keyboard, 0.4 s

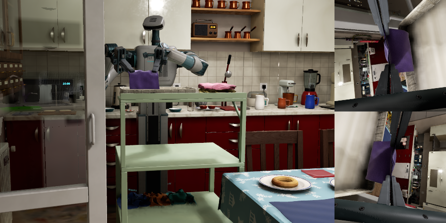R -178 28 1891, 50 45 -74, 10 -88 -47, 3. L -65 29 1916, -14 46 -88, -10 88 47, 4. Base. Camera 1301, 0 12 99, 100 -1 0

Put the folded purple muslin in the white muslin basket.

R> a2 f22 w11 i4 j1 x1 L> a3 f22 w11 i4 j1 x3
